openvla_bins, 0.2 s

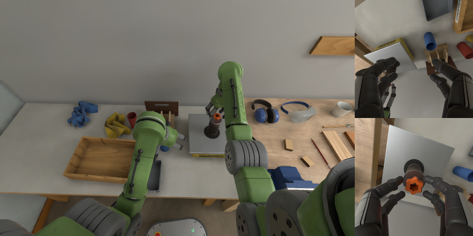R 196 -15 799, 0 60 80, -96 24 -18, 39, tips 18 -27 146, 18 27 147, -18 27 147, -18 -27 147. L -27 83 672, 18 22 96, -91 -33 25, 72, tips 18 44 147, 18 -44 147, -18 -44 147, -18 44 147. Base. Camera 789, 0 -60 -80

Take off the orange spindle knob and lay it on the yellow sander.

128 129 128 128 177 195 78 128 128 128 128 128 128 128 128 128 128 128 128 128 128 128 128 128 128 145 128 128 128 128 128 128 128 128 128 128 128 128 128 128 128
